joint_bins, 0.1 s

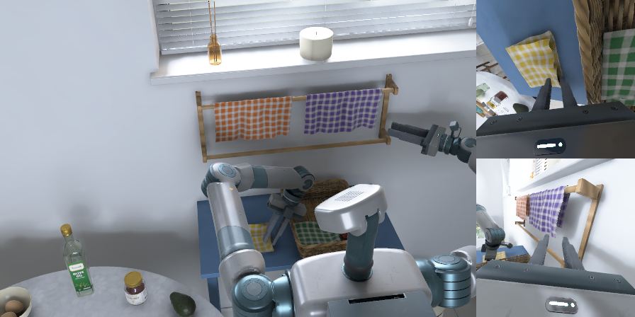R joints 66 63 -54 83 155 -39 -73, 761 -343 339, 59 81 4, 81 -59 0, 35. L joints 98 10 -116 83 102 -96 64, 593 127 29, -19 46 -86, -13 -89 -45, 22. Torso joints 604. Base. Camera -752 311 1364, 81 -5 -58, -10 -99 -5

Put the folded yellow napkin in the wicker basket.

128 128 128 128 128 128 128 70 130 131 132 130 130 130 127 50 128 128 128 128
